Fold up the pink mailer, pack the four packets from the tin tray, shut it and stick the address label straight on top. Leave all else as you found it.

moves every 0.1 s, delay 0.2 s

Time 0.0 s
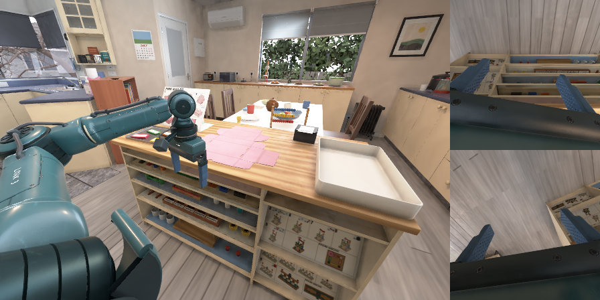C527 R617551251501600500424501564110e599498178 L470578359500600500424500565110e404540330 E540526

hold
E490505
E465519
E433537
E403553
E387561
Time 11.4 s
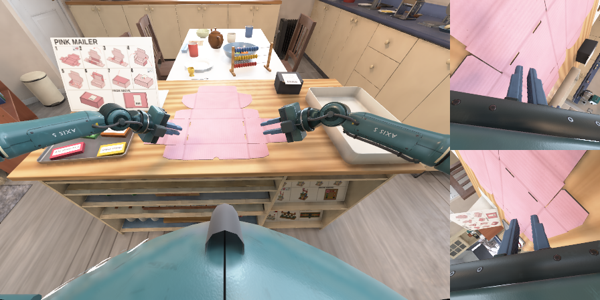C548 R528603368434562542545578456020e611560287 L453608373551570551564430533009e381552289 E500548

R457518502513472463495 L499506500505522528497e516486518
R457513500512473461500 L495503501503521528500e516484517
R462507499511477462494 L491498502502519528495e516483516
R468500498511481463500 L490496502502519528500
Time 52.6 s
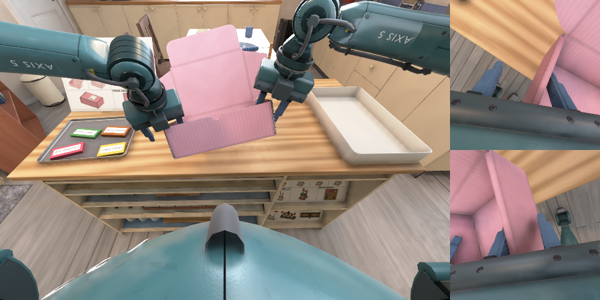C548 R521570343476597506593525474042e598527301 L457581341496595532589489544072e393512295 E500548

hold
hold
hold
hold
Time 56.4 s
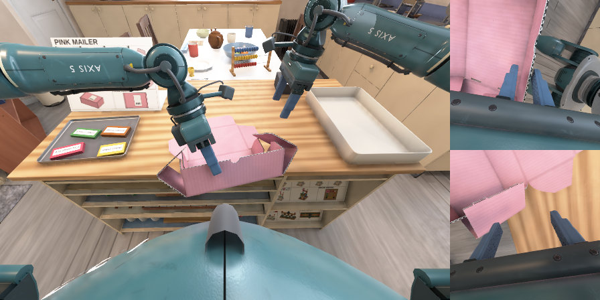C548 R536573357482598500499500600080e596533303 L492582309535589472522463410015e401529306 E500548

hold
hold
L500500500500500500490
hold
hold
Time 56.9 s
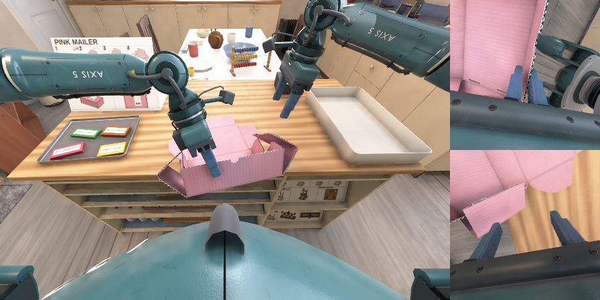C548 R536573357482598500499500600080e596533303 L492583309535589472522463410010e401530306 E500548

hold
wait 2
L500500501
L498499507500501500500
L497499513500502500500
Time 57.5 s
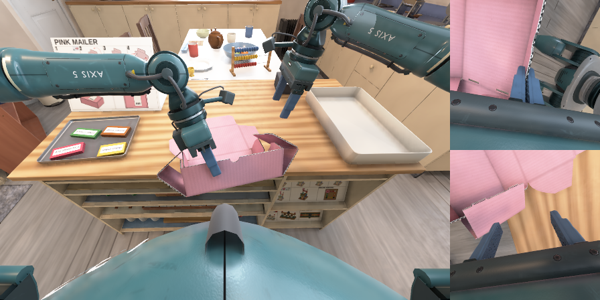C548 R536573357482598500499500600080e596533303 L492583309535589472522463410003e401530306 E500548

L496499517500503500500
L495500519501504500500
L495504517505504500500
L496509513509504501500e499496499
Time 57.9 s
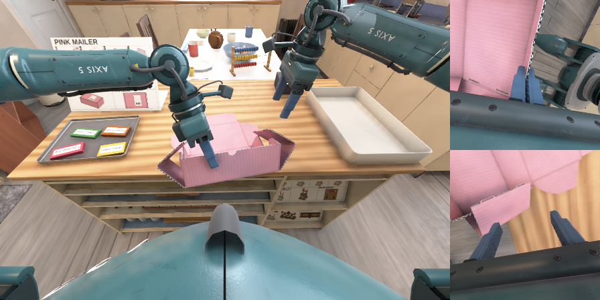C548 R536573357482598500499500600080e596533303 L490582315534589471519463409003e402531306 E500548

L495512512512504502500
L495514512514505502500
L494516512515505501500
L493517512514505501500
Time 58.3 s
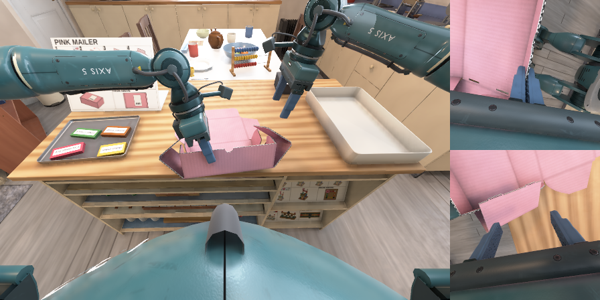C548 R536573357482598500499500600080e596533303 L488587322529594484512480403003e402529306 E500548

L492518512514504501500
R497501500 L493518512514504501500
R482506498 L493519510514504500500
R466511496 L494520508514503500500
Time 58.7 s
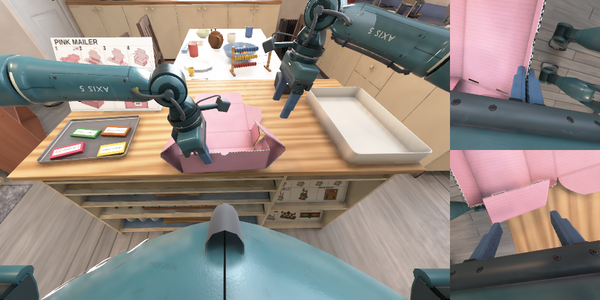C548 R536573357482598500499500600080e596533303 L485595327527596504506502400003e400530305 E500548

R459513495 L495520505515502500500
R458513494 L497521501515502500500
R459514494 L498523497514501500500
R460517495 L500522495513500500500
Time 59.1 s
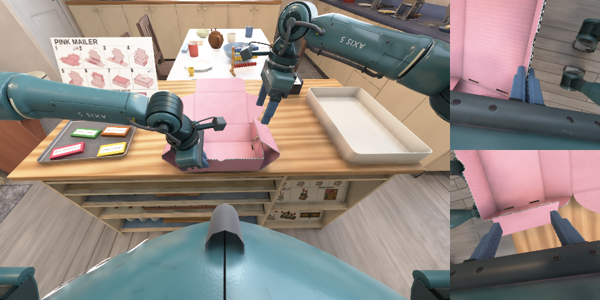C548 R519578355482598500499500600080e587535309 L483604329527593524502525403003e397534304 E500548

R462520496 L500514496508500500500e502507502
R467521496
R481514498501500500500
R494505499 L500503500
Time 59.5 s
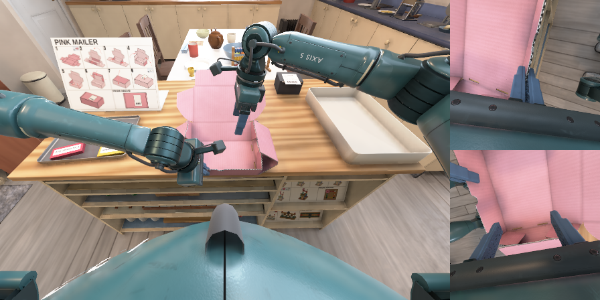C548 R502587353482598500499500600080e575538313 L482610328527589537502538407003e398537305 E500548

hold
R500500501
hold
R500503500
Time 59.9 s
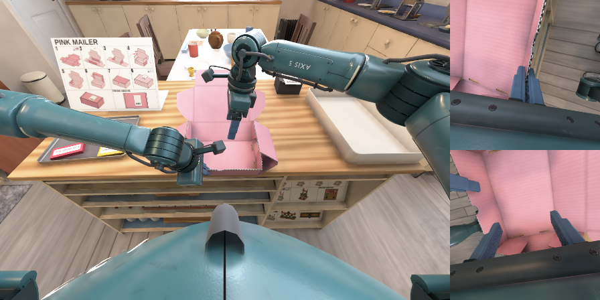C548 R501588353483598500499499600080e574539314 L483610328527589537502537407003e398537305 E500548

R500519499500500499500
R500536498500500498497
R500544497
R500544497500501499500
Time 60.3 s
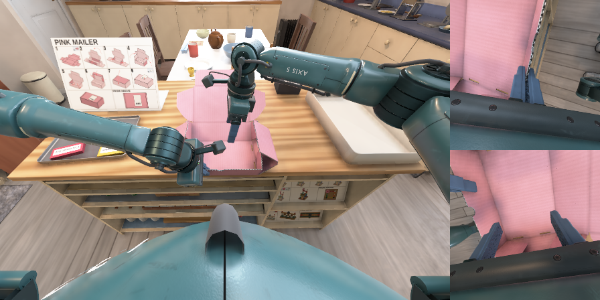C548 R501594353484599500499500600078e574540314 L483610328527589537502537407003e398537305 E500548

R500545497500501499500
R499542498500500499500
R500531499500500499500
R500520499 L500503500499500500515
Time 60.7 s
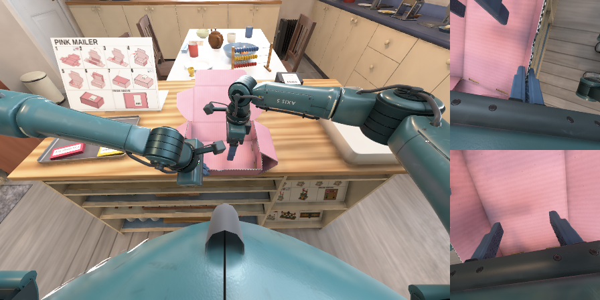C548 R500616351486599500499500600077e572552313 L483610328527589536502537407003e398537305 E500548

R500511500 L500502500
R500507500 L500499500499501500524
L500494500
L500490498500501500512
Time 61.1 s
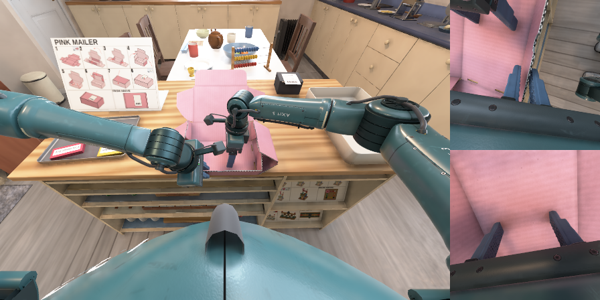C548 R500621351486599501500499600076e572554313 L482610327527589536501537407024e398537305 E500548

L500479493
L497468492499500500511
L481467502493500503500
L465470516488501505514
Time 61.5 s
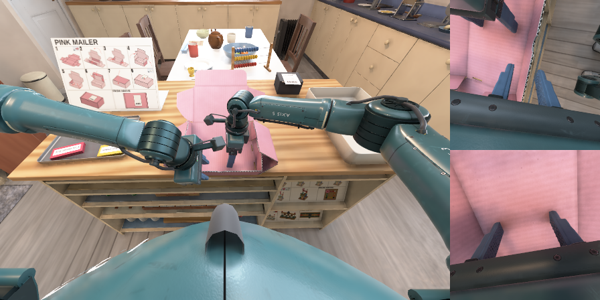C548 R500621351486599501500499600076e572554313 L482601325527589535500537407045e396532303 E500548

L460471524486501505500
L463473528486501506518
L475480533488501505500
L486488538491501504521
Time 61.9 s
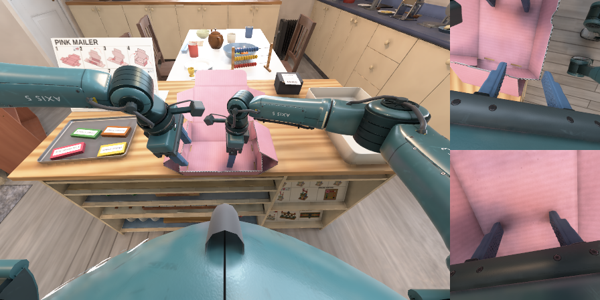C548 R500621351486599501500499600076e572554314 L466588334520596518497519402068e388525295 E500548

L496495543493501503500e524498519
L502498546493501503521e532498523
L505501546494501503500
L508503544495500503512
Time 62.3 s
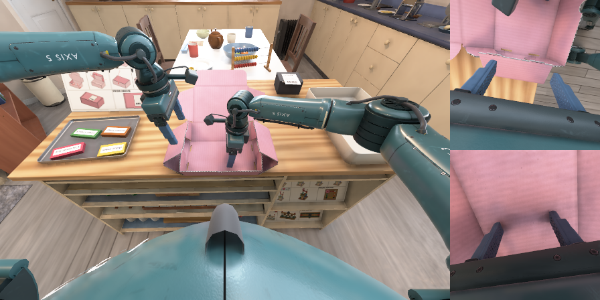C548 R500620351486599501500499600076e572554313 L463584350516598507495507400093e394524300 E500548

L519511540497500502500
L529522533499500501500
L525537522
L512546510
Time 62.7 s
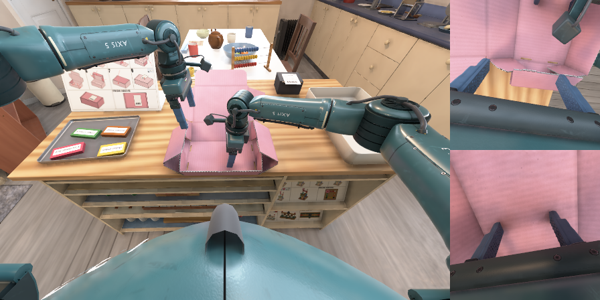C548 R500620351486599501500499600076e572554313 L470588369513599499494499400109e417529313 E500548

L494536504
L480518502
L473507501
L474502500
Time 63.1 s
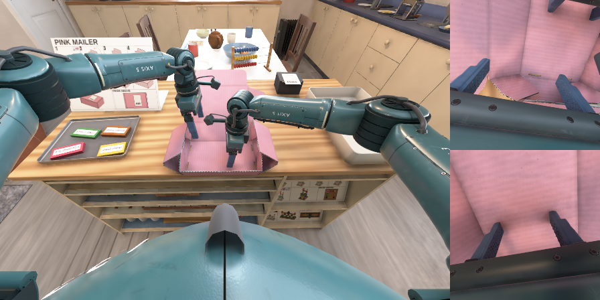C548 R500620351486599501500499600076e572554313 L469602372512599499494500400109e418536314 E500548

L484501500
hold
hold
hold
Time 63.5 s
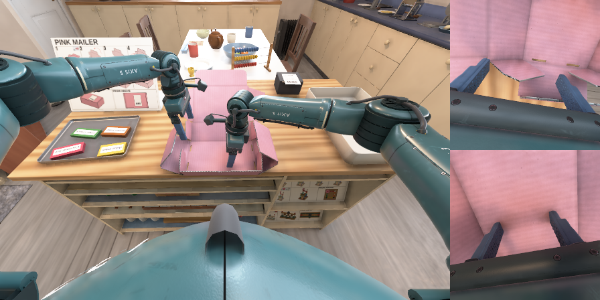C548 R500620351486599501500499600076e572554314 L462603372512599500494500400109e413537313 E500548

hold
hold
L500501502
hold
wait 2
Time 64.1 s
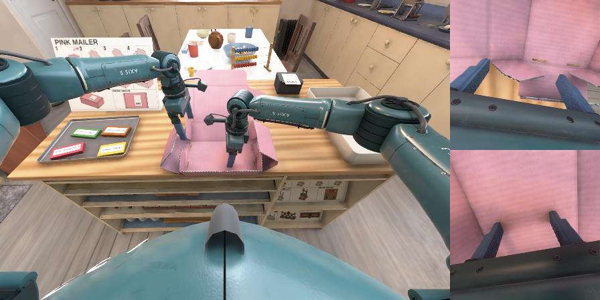C548 R500620351486599501500499600076e572554313 L462603372512599500494500400109e413537313 E500548

R500511500 L500504496499500500500
R500514501 L500506492
R500515501 L499504491
L499500492500500500494
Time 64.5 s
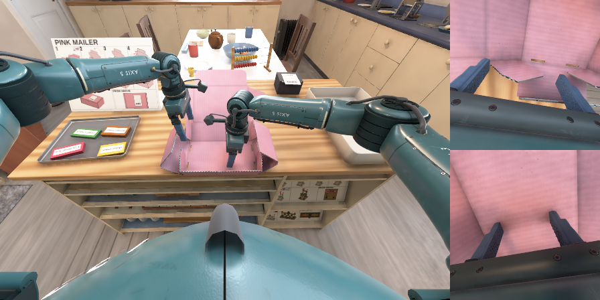C548 R500621352486599501500499600076e571554314 L462604370512599499494500400109e412537313 E500548

L499498491499501500500
L499497491498502500479e496492498
L500497492496502500500e499494499
L500498492494502501477
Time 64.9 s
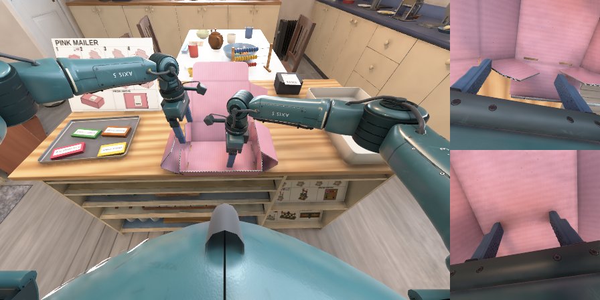C548 R500621352486599501500499600076e571554314 L462602366513599500493501400095e409534311 E500548

L500500492494503501500
L500501492494503500479
L500502492495504500500
L500503491496504500482
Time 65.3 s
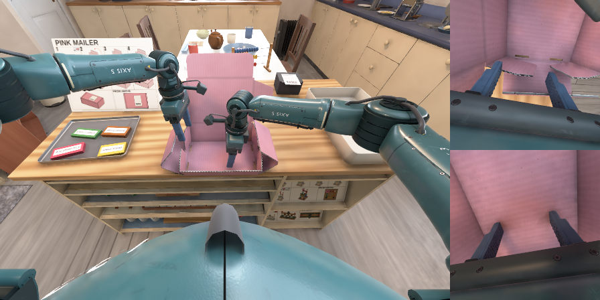C548 R500621352486599501500499600076e571554314 L462600363511599493490495401068e409534311 E500548

L500503490497503500500
L499504491497502501494
R500512501 L499503495
R500510501
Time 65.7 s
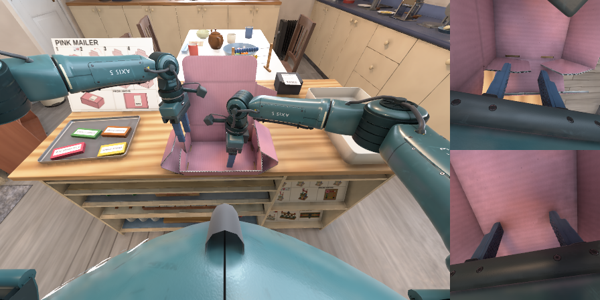C548 R500621352486599501500499600076e571554314 L462601358510599488485490402044e408534311 E500548

L500503500
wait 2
L502502500499487500500
L504501499499477500503
L503500497497483500500
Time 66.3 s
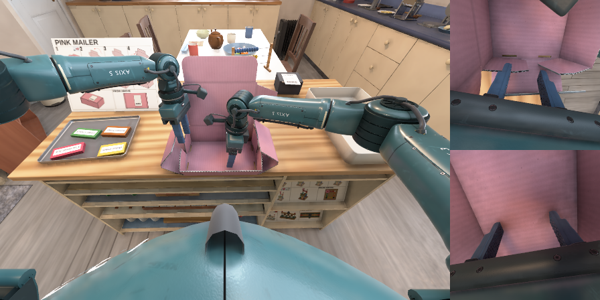C548 R500620351486599501500499600076e571554314 L462601357510599488487489401044e407534310 E500548

L502499495495494500514
L501499494
L500501493499501500517
L499501493501502500500
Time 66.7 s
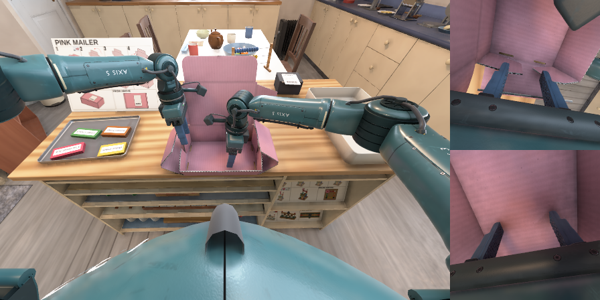C548 R500621351486599501500499600076e571554314 L464600355513598486507485401059e406533310 E500548

L500502494503502500519
L500505497505503500500
L500508500508504500505
L501510502507503500500
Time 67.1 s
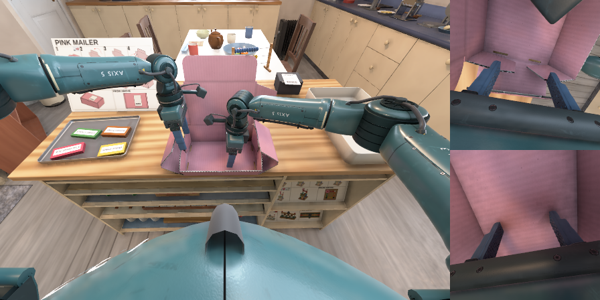C548 R500621352486599501500499600076e571554314 L464600352513599490505489401086e403532308 E500548

L502512501504502500495
L503515500502501500500
L503517500501501500492
L503518499
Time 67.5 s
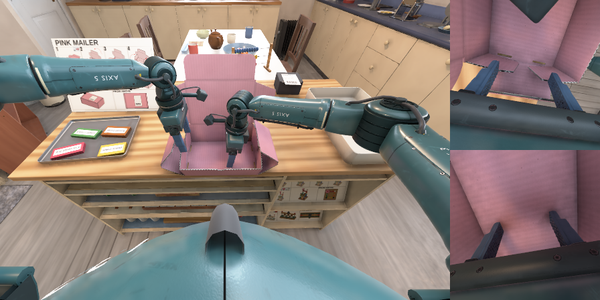C548 R500621352486599501500499600076e571554314 L464600353513599499501499400080e402532307 E500548

L503518499500500500491
hold
hold
hold
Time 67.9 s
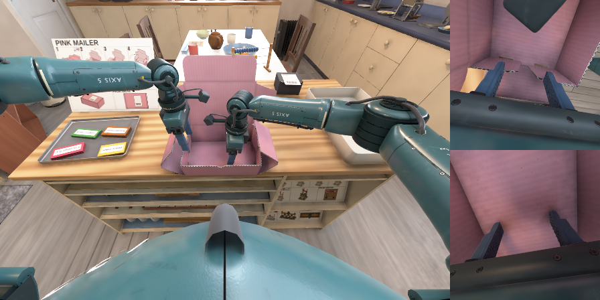C548 R500621352486599501500499600076e571555314 L466601353513599501501501400060e403532308 E500548

R501503501499500500496 L499513498499500496500
R501496501 L499512499499500491497
R501495500 L499513499498500490500
R501493500499501501496e504492500 L498512500499500491494
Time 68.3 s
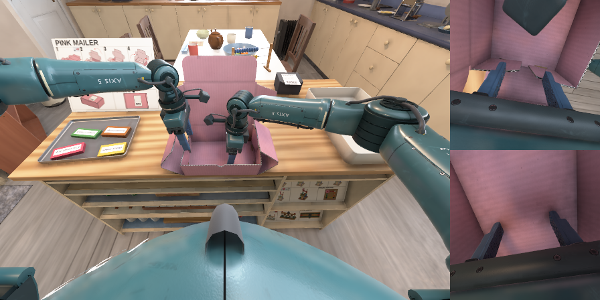C548 R500620351486599500500500600072e572554314 L466601353517598501501501400056e400534306 E500548

R505477499497509505500e515488498 L498513500499500495500e493507497
R508456497494517510500 Le500501500
R510449497491523514500
R509452498488527516500
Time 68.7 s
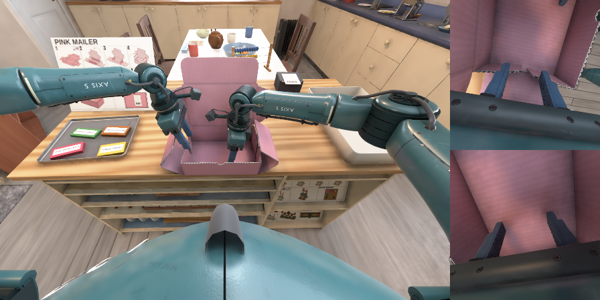C548 R502615351483599499505502600068e575551313 L466602353528596501501501400049e397536304 E500548

R508454499488529517500
R510458499488530517500
R517471500488530517500
R524484502488530517503
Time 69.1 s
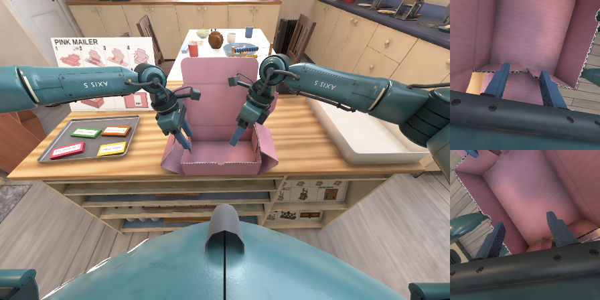C548 R507590349456590497545525586068e593546306 L466601353528596501501501400049e397535305 E500548

R529494503487530518500
R532500504488530518504
R534511505488530517500e535511460
R534522506488529517500e530510460
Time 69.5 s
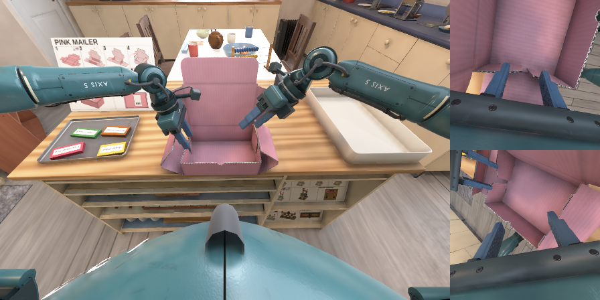C548 R518583350433574508567554551073e610551292 L466601353528596501501501400049e397535304 E500548

R535534507488529517500
R531539508489527516500
R509533510494517509500
R487523511
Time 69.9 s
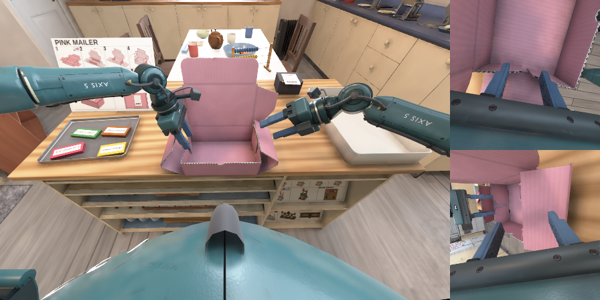C548 R534594352424558528563577509073e621557275 L466602353528596501501501400049e397535305 E500548

R484512507500500500500
hold
R500501501
hold
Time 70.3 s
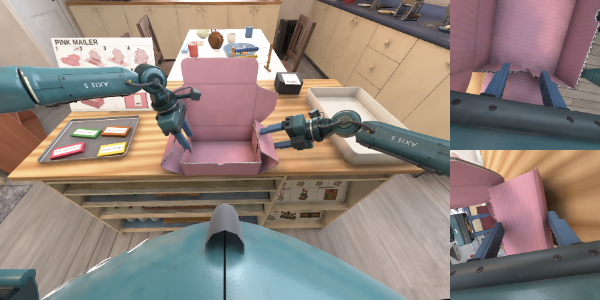C548 R531602355423555534558581501073e618560278 L466602353528596501501501400049e397535304 E500548

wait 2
R500501502
R500502503
hold
R499501501
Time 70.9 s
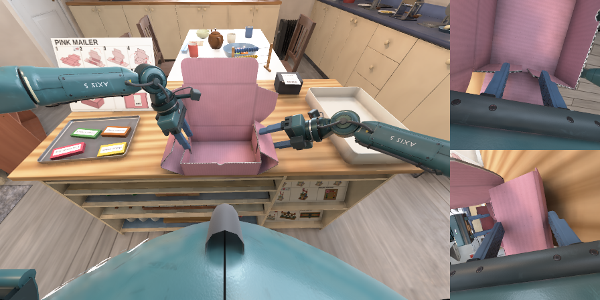C548 R531602355424555534559581501073e618560278 L466602353528596501501501400049e397535305 E500548

hold
hold
R494501501499500490495
R488500501500500480500
R483500501500500475500
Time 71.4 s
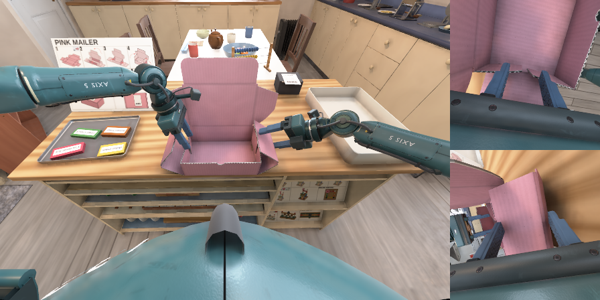C548 R531602355425557534560580501073e618560278 L466602353528596501501501400049e397535305 E500548

R481502501500500473496
R482503502500501472500
R484505502501501473497
R487506501501500476500
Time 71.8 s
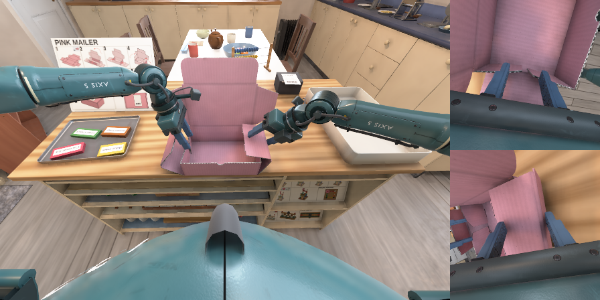C548 R522602355456583534588547501064e608549294 L466602353528596501501501400049e397535305 E500548

R490507501500500478500
R495509501500500480500e469488521
R499511501500500483495
R503514501499500487500
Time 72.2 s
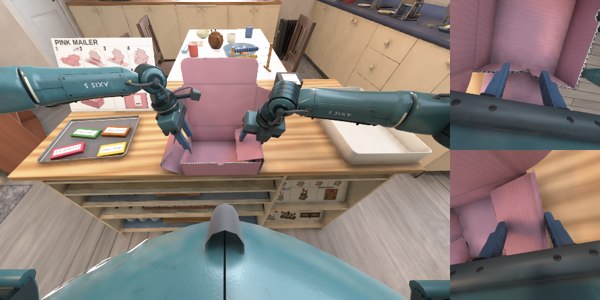C548 R518605355486593535599514501061e593544306 L466602353528596501501501400049e397535305 E500548

R505516501499500491490
R507517501
R507515500500500499490
R507512500500500500493
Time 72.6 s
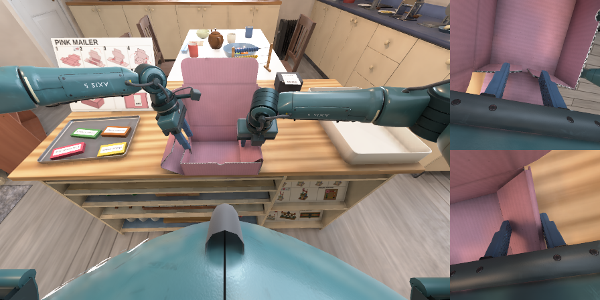C548 R520611356500594534600500500046e588544309 L466602353528596501501501400049e397535305 E500548

R506510500500500500493
R504507501
R502504501499500500476
R502501501
